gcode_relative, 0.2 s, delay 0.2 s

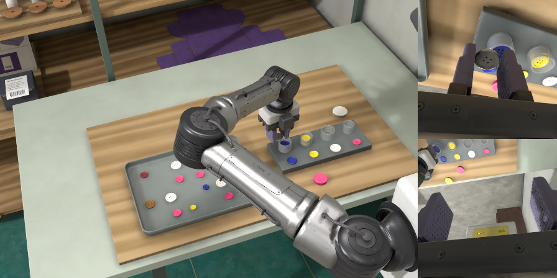R 581 -75 1286, 0 0 -100, 0 -100 0, 94. L 536 163 915, 0 1 -100, 11 -99 -1, 29. Base. Camera -402 622 1949, 68 -19 -71, -32 -95 -5

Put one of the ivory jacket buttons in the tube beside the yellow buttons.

T2 G91 G1 X-1.9 Y-45.0 Z-1.0 A0.3 B0.1 C6.1 S0.0
